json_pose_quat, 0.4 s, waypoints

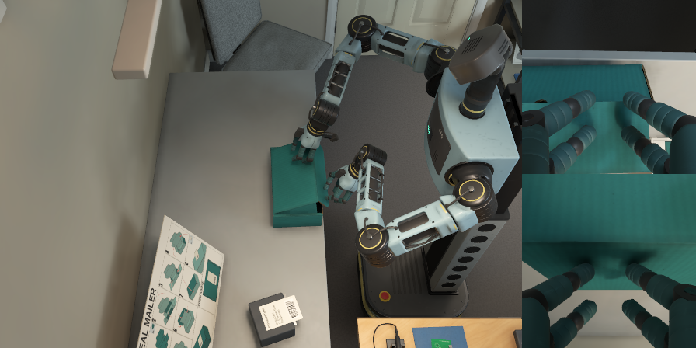R 504 -122 957, 36 3 -93, -6 100 1, 26, tips 19 -20 132, 19 22 132, -19 20 131, -19 -20 131. L 398 13 916, 49 5 -87, -3 100 3, 23, tips 18 20 131, 19 -20 131, -19 -20 131, -19 20 131. Base. Camera 549 916 2409, 5 -55 -83, -100 -2 -5
{"right": {"position": [0.504, -0.122, 0.957], "rotation": [0.183, -0.029, 0.983, 0.011], "gripper": 0.026, "thumb": [0.019, -0.020, 0.132], "index": [0.019, 0.022, 0.132], "middle": [-0.019, 0.020, 0.131], "ring": [-0.019, -0.020, 0.131]}, "left": {"position": [0.398, 0.013, 0.916], "rotation": [0.254, -0.012, 0.967, 0.021], "gripper": 0.023, "thumb": [0.018, 0.020, 0.131], "index": [0.019, -0.020, 0.131], "middle": [-0.019, -0.020, 0.131], "ring": [-0.019, 0.020, 0.131]}, "base": [0.000, 0.000, 0.000]}

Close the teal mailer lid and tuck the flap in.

{"right": {"position": [0.506, -0.123, 0.972], "rotation": [0.181, -0.021, 0.983, 0.003], "gripper": 0.025, "thumb": [0.019, -0.020, 0.131], "index": [0.019, 0.021, 0.132], "ring": [-0.019, -0.021, 0.131]}, "left": {"position": [0.408, 0.005, 0.928], "rotation": [0.259, -0.021, 0.966, 0.004], "index": [0.019, -0.019, 0.131], "ring": [-0.019, 0.019, 0.131]}}
